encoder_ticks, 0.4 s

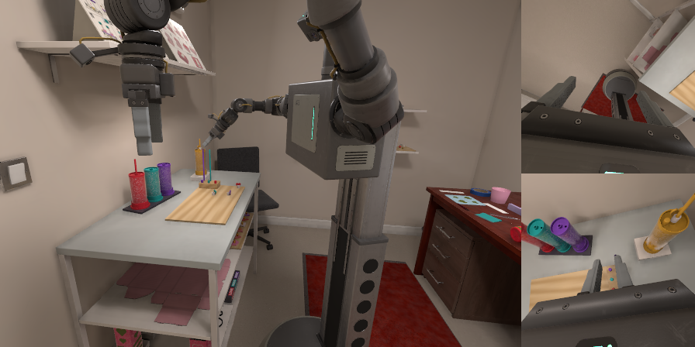R joints 102 102 -101 105 -51 -16 105, 439 -692 1116, 63 -21 -75, -31 -95 0, 24. L joints 138 28 -132 88 -77 42 139, 547 319 1300, 0 0 -100, 0 -100 0, 110. Torso joints 857. Base. Camera 461 806 1380, -21 -93 -28, -98 22 2
3209,3213,901,3248,1464,1867,3244,24,3622,2370,544,3054,1170,2520,3629,110,857,0,0,2048

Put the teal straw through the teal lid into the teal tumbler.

3204,3221,904,3231,1470,1875,3232,24,3622,2370,544,3055,1170,2520,3629,110,857,0,0,2048
